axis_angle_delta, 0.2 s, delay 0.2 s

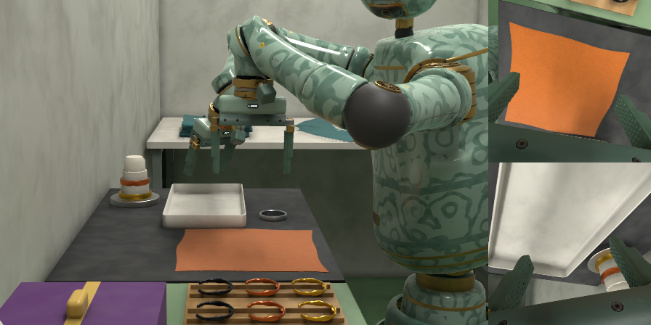R 528 -95 904, 28 -32 -90, 77 64 1, 88. L 444 281 978, 0 0 -100, 100 -2 0, 110. Base. Camera 501 1477 1207, -4 -98 -18, -100 4 1

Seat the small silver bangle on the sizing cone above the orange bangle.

right position: -9.0 4.0 -3.7; rotation: 0.16 0.98 -0.11 0.5
left position: 0.0 0.0 0.0
base: 0.0 0.0 0.0
